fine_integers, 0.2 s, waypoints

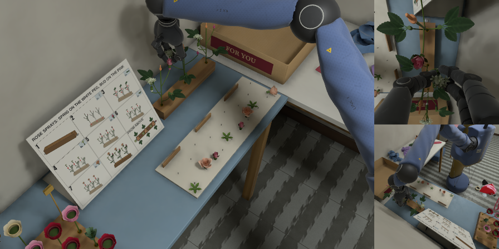R 402 -1106 192, -8 -14 -99, 52 -85 7, 0, tips 0 -10 176, 15 13 178, -15 8 177. Base. Camera 730 -60 1183, -22 -58 -78, -94 35 0
40226,-110614,19231,29164,8093,-1756,0,0,-964,17620,1517,1347,17794,-1517,819,17738,0,0,0

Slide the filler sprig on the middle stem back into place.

40130,-109286,19262,28795,9223,-1697,0,0,-738,17451,1517,973,17675,-1517,742,17736,-1,-1,1
